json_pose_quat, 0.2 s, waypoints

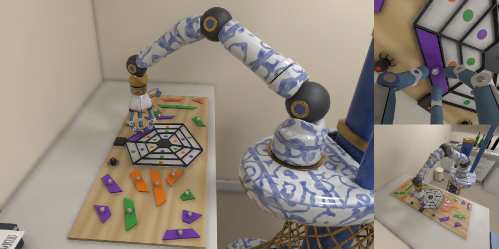R 491 -378 51, 0 0 -100, -4 100 0, 28, tips 0 -23 147, 19 11 147, -18 11 147. Base. Camera 521 655 675, -17 -84 -51, -98 19 2
{"arm": {"position": [0.491, -0.378, 0.051], "rotation": [0.002, 0.021, -1.000, 0.000], "gripper": 0.028, "thumb": [0.000, -0.023, 0.147], "index": [0.019, 0.011, 0.147], "middle": [-0.018, 0.011, 0.147]}, "base": [0.000, 0.000, 0.000]}

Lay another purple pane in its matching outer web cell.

{"arm": {"position": [0.503, -0.350, 0.068], "rotation": [0.002, 0.021, -1.000, 0.001], "gripper": 0.032, "thumb": [0.000, -0.024, 0.147], "index": [0.021, 0.012, 0.147], "middle": [-0.021, 0.012, 0.147]}}
